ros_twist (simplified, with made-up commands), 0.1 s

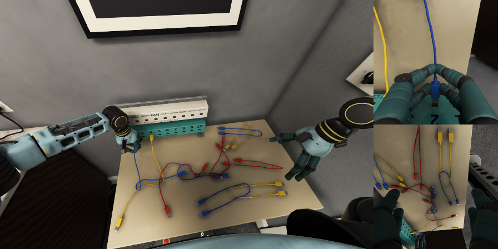R 282 -371 1021, 5 26 -97, -98 19 0, 112, tips 18 -66 131, 19 66 131, -19 66 131, -19 -66 131. L 509 181 857, 2 0 -100, 1 100 0, 0, tips 19 4 132, 19 -6 132, -19 -13 131, -19 12 131. Base. Camera 128 -14 1449, 63 -11 -77, -17 -99 0

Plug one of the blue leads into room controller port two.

right_twist: {linear: {x: 0.000, y: 0.000, z: 0.000}, angular: {x: 0.00, y: 0.00, z: 0.00}}
right_gripper: {position: 0.112}
right_thumb: {thumb_x: 0.000, thumb_y: 0.000, thumb_z: 0.000}
right_index: {index_x: 0.000, index_y: 0.000, index_z: 0.000}
right_middle: {middle_x: 0.000, middle_y: 0.000, middle_z: 0.000}
right_ring: {ring_x: 0.000, ring_y: 0.000, ring_z: 0.000}
left_twist: {linear: {x: 0.027, y: -0.003, z: 0.003}, angular: {x: 0.00, y: 0.00, z: 0.00}}
left_gripper: {position: 0.000}
left_thumb: {thumb_x: 0.000, thumb_y: 0.000, thumb_z: 0.000}
left_index: {index_x: 0.000, index_y: 0.000, index_z: 0.000}
left_middle: {middle_x: 0.000, middle_y: 0.000, middle_z: 0.000}
left_ring: {ring_x: 0.000, ring_y: 0.000, ring_z: 0.000}
cmd_vel: {linear: {x: 0.000, y: 0.000}, angular: {z: 0.00}}
